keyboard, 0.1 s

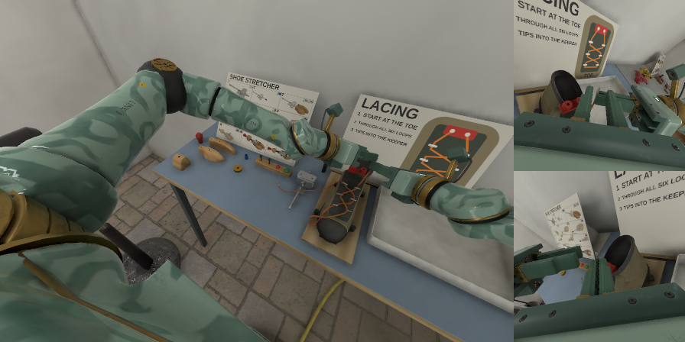R 319 358 360, -26 37 89, 93 33 14, 3. L 287 329 373, 93 34 14, 27 -36 -89, 22. Base. Camera 574, 0 72 69, 100 0 0

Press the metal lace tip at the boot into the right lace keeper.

R> w1 x3 L> d7 f5 w1 x8
